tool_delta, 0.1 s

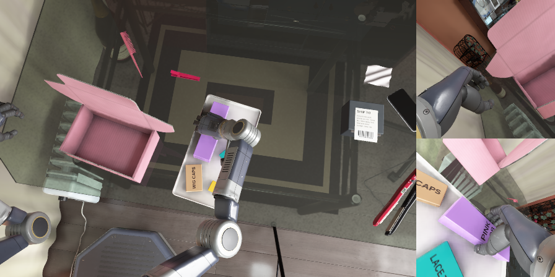R -2 1138 338, 5 98 20, -94 -3 33, 60, tips 15 5 125, 21 79 126, 4 80 126, -12 81 122, -28 77 109. L -558 916 297, 12 94 32, -33 34 -88, 35, tips 15 -22 124, 21 -72 126, 4 -72 125, -12 -73 122, -27 -75 109. Base. Camera 1919, -1 96 27, 100 1 0

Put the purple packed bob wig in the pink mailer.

R500500500500500500494t500506500i500497499m500498499r500499500l500499500 Lt500500500i500500500m500500500r500500500l500500500 B500500500
